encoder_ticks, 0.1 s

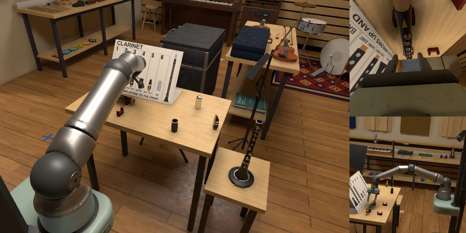R joints -6 66 18 49 24 60 90, 725 297 818, -1 62 -78, -100 -1 0, 54. Torso joints 432. Base. Camera -228 -403 1467, 77 28 -58, 38 -92 6
1983,2803,2258,2606,2321,2728,3074,54,432,0,0,2048

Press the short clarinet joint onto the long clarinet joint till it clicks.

1949,2818,2233,2582,2301,2725,3103,57,432,0,0,2048
